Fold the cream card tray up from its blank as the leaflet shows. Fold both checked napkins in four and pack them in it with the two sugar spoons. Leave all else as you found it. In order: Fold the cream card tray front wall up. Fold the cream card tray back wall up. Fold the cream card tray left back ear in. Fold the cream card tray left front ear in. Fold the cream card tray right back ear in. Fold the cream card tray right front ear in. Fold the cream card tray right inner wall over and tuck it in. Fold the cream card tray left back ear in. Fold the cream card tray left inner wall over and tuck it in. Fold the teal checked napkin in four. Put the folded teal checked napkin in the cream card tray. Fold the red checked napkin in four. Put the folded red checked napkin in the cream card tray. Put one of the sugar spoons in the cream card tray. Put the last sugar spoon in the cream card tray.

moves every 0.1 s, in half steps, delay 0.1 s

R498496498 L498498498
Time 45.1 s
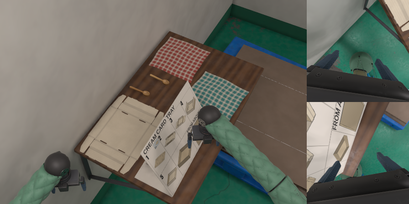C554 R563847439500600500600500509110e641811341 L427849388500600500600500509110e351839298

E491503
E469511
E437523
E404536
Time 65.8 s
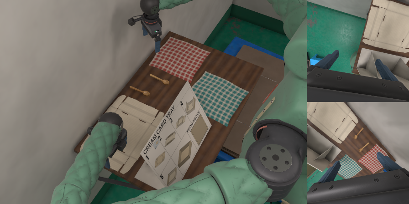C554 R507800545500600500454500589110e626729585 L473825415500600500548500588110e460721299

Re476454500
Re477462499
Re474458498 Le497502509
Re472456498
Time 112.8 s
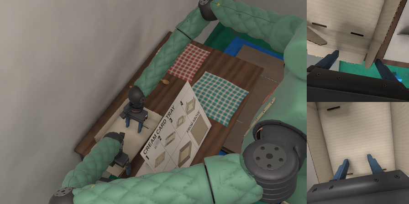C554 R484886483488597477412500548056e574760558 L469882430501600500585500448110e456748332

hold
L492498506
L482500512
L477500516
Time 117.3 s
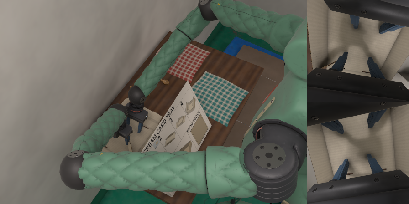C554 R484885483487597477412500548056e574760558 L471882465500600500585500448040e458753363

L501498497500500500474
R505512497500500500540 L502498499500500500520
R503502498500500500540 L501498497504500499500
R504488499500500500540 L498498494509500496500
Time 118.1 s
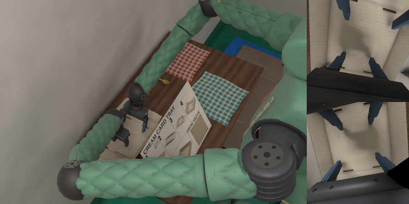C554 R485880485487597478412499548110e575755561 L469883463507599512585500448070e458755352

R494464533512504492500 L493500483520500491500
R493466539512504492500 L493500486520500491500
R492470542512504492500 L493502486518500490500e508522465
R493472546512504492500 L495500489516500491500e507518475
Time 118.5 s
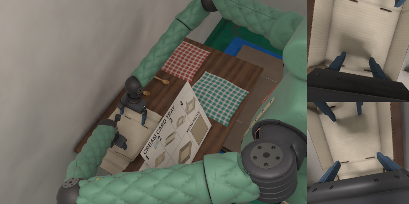C554 R483873493492599487414500551110e574749562 L467883460514596526585501448070e459758341

R496480544513502494500 L498500494511500495500
R499486544511502495500 L502506496
R500492546509500496500e489494495 L503508498
R501496548508500494500e488496494 L504508499
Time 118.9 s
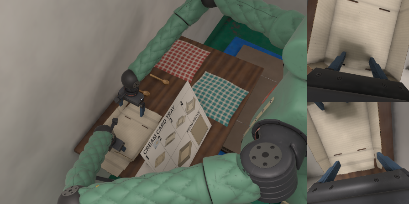C554 R482870503496600494415500552110e573744563 L467885459516594530585502448070e459760338

R502500545508500494500e487500492 L502508499
R502504538509500496500 L502510499
R502512530 L502510499
R500520522 L502510499
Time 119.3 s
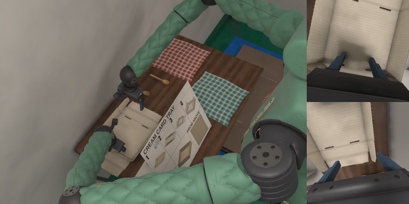C554 R482871511499600500415500552110e573743563 L467885459517594530585501448070e460761338

R500528514
R500532510
R500534507
R502534506
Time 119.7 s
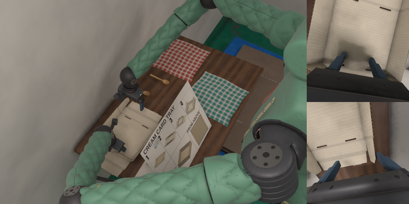C554 R482879514500600500415500552110e573748561 L467885459518594530585501448070e460761338

R501522504e483520483
R501508502e486510487
hold
hold
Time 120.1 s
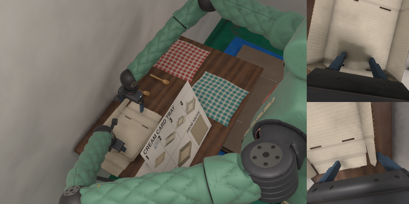C554 R482882514500600500415500552110e572749560 L467885459518594530585501448070e460761338

L503510501501500502460
L503504501501500502460
L503498501501500502460
L504492502
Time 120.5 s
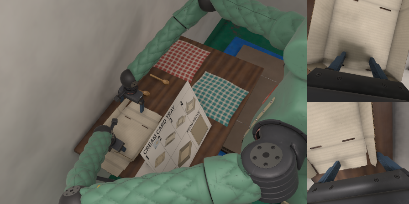C554 R481882514500600500415500552110e572749560 L467885459518594530585500448070e460761338

L505488504499498503500
L507488507498500504500
L512492511495500503460
L514496517493500505477
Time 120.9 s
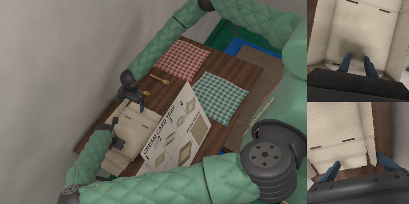C554 R482882514499600500415500552110e572749561 L468884460516595528585501448020e459760340

L514500517493500505500
L514500517493500505500
L513500515493500505500e501502543
R502498499 L513498515492500503500
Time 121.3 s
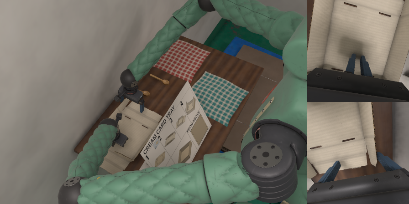C554 R482882514499600500415500552110e572749561 L470884464513596524585502448016e459759347

L513498515492500503500
L513498515493500505500
L512496514493500505500
L507496507
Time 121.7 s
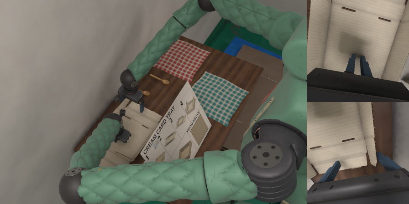C554 R482882515499600500415500552110e572749561 L473885468510598519585501448016e459758353

hold
L502498499
hold
hold
L497498492503500498540
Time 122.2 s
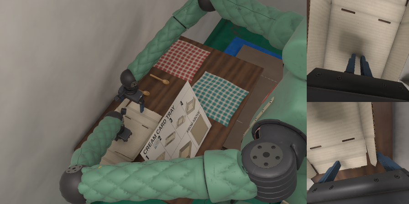C554 R482882515499600500415500552110e572749561 L473884468510598518585501448016e459758354

L493496486506500498540
L489496476509500496540
R501496494 L487496475509500496531
R494496485 L488496472510500493500
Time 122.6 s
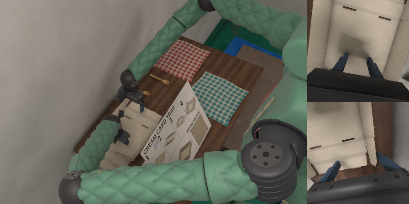C554 R482882514499600500415500552110e572749561 L470884464513596523585501448056e459759347

R487496475 L487494475511500495500e503510473
R484496470 L489496476509500496500
R484496467 L490498482508500497500
R484498467 L498504489
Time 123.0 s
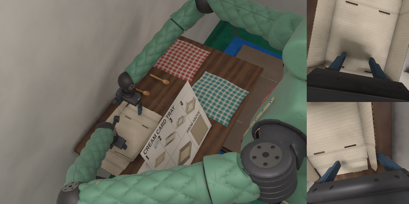C554 R478882509500600500415500552110e568750558 L468884460516594530585502448070e459759339

R484496470 L501508494
R484496470 L502512499
R487496470e468512471 L503512501
R500496478 L503512501500500500500
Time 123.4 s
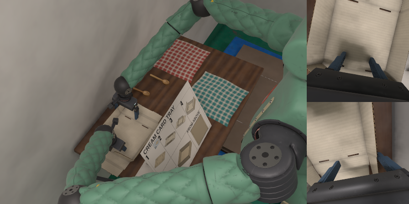C554 R475882502500600500415500552110e564751554 L467885459517594530585501448070e460761339

R510496486
R518500490
R519500489
R519500492
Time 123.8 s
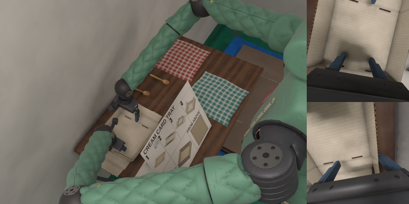C554 R477881499499600500415499552110e564751554 L467885459518594530585500448070e460761339

R517498493
R516498499
R515498504
R518498512 L502510499
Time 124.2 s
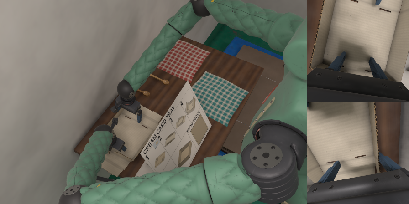C554 R479881499499600500414499552110e566751555 L468885460518594530585501448070e460761339

R522500521
R525500526
R525500529e510500508
R525500526
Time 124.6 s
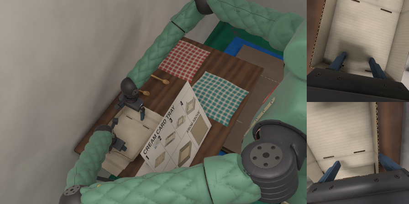C554 R484882504499600500414499552110e569750558 L468885460518594530585501448070e460761339

R525500522
R524498510
R526498502
R524498493
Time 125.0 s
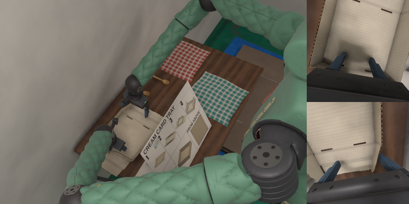C554 R489882507499600500415500552110e573749561 L468885460518594530585500448070e460761339

R524500486
R519500478
R513498474
R503498469
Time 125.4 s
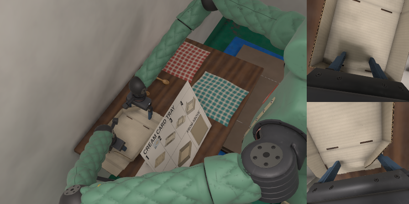C554 R492882503499600500415499552110e574750562 L468885460518594530585500448070e460761339

R496498466
R489498466e469510476
R486498469
R484496470
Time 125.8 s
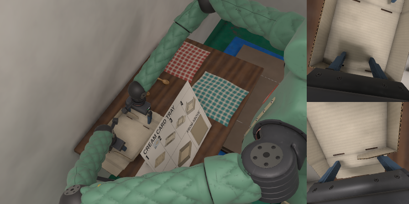C554 R490882497499600500415499552110e570750559 L468885460518594530585500448070e460761339

R486498469
R485498471
R485498471
R485496471
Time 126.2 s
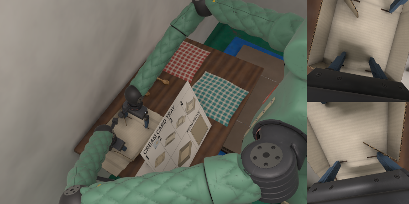C554 R487883490500600500415500552110e566752555 L468885460518594530585500448070e460761339

R487496477
R500496500e489502491
R516494523
R523494537
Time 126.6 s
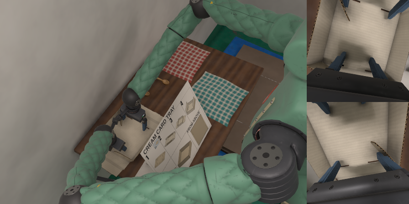C554 R486882490500600500415500552110e565751555 L468885460518594530585500448070e460761339

R526494538500500500500
R527494535
R528490534
R528488530
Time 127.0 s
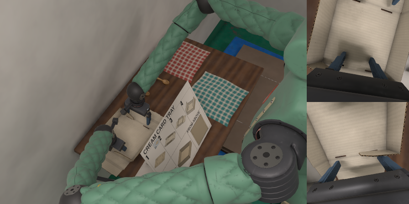C554 R492881498500600500415500552110e572750560 L468885460518594530585500448070e460761339

R527482525e517488515
R529478521e515484514
R527474518
R528472510
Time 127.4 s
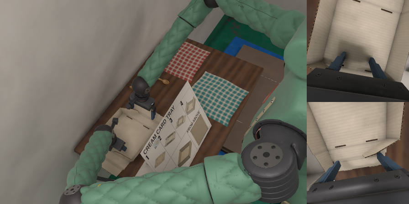C554 R497877502499600500415500552110e577746565 L468885460518594530585500448070e460761339

R527470503
R527472493
R528474488
R532480483
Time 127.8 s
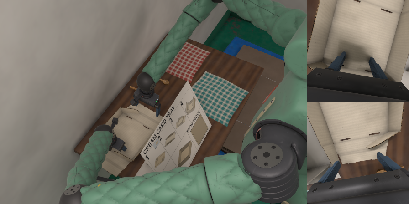C554 R503872502499600500415499552110e581742568 L468885460518594530585500448070e460761339

R534490479
R536498475e499504498
R536500475
R522500482
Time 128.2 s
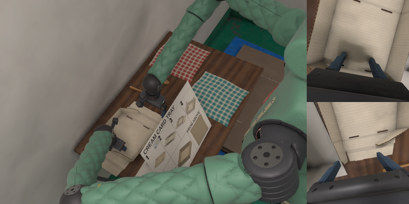C554 R510871498499600500415499552110e584742569 L468885460518594530585500448070e460761339

R512500492
hold
R502498499
hold
hold
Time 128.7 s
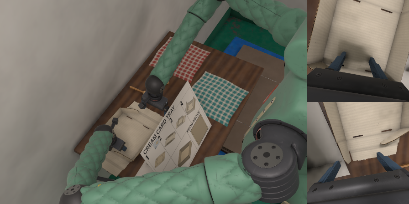C554 R511871497500600500415500552110e584742569 L468885460518594530585500448070e460761339

R495500482500502500500
R486502466
R482502456500502500500
R482502456500504500500
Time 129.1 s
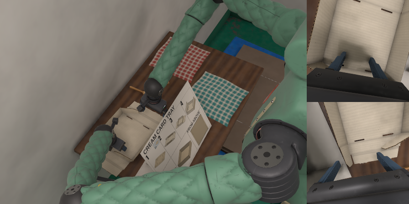C554 R508872491500600500415500553110e580744567 L468885460518594530585500448070e460761339

R484506460500504500500e462516473
R486510466500504500500
R487518470
R490526475
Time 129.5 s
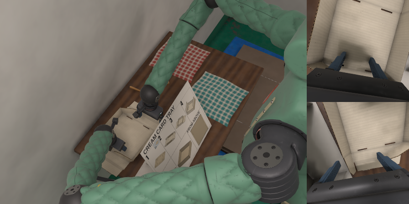C554 R505874484500600500417500555110e574748562 L468885460518594530585500448070e460761339

R492532481
R490534485
R489522495
R488506504
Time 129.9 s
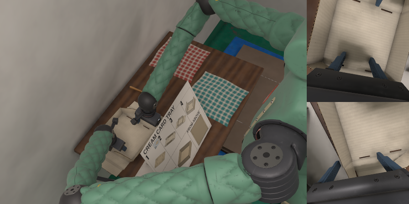C554 R502881481500600500417500555110e571753558 L468885460518594530585500448070e460761339

R487496509
R488496511
R486498512
R485500510
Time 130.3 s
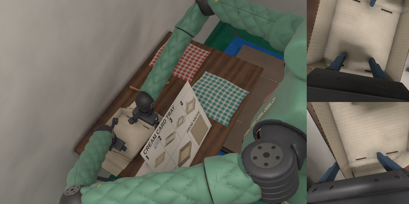C554 R500881483500600500417500555110e570753558 L468885460518594530585500448070e460761339

R485498510e486500490
R487498509
R490498507
hold
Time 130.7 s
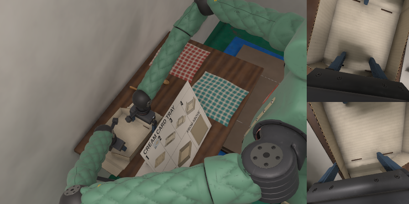C554 R497881485500600500417500555110e569752558 L468885460518594530585500448070e460761339

hold
R503498501
R513498501
R526500502
R532500504
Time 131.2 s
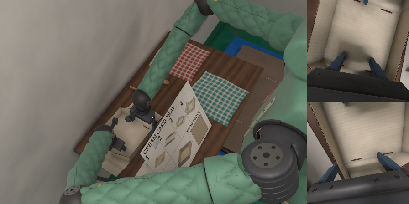C554 R498881485500600500417500555110e571752559 L468885460518594530585500448070e460761339

R531500510
R530500516
R530500526
R529500531e519494514
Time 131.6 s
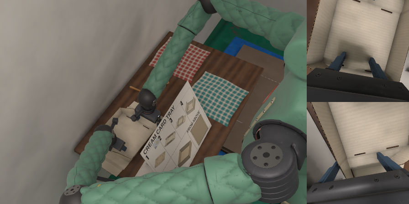C554 R504882488500600500417500555110e576752562 L468885460518594530585500448070e460761339

R527500532
R521500534
R515500533
R503500532
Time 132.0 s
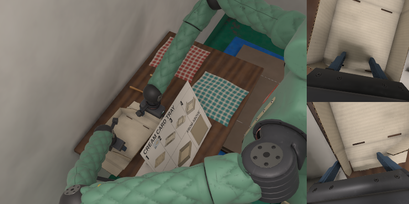C554 R509882495500600500417500555110e581750566 L468885460518594530585500448070e460761339

R489500527
R479500522
R472500519
R468498517e475504485
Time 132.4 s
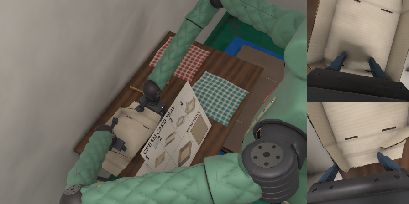C554 R506882501500600499417500555110e581749566 L468885460518594530585500448070e460761339

R469498512e473500485
R470498506e474506484
R470498499
R469498487
